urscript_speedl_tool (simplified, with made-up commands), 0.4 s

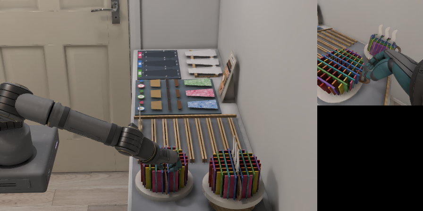R 20 872 1200, -4 88 48, 100 1 6, 15, tips 13 25 105, 18 53 105, 4 53 105. Base. Camera 1811, 0 49 87, 100 0 0

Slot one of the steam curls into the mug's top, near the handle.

speedl(in_tool([0.045, -0.008, 0.000, 0.00, -0.04, 0.00]), a=5)
rq_move(234)
set_thumb([0.002, 0.021, -0.005])
set_index([0.000, -0.010, -0.003])
set_middle([0.000, -0.005, -0.002])
set_base([0.000, 0.000, 0.000])
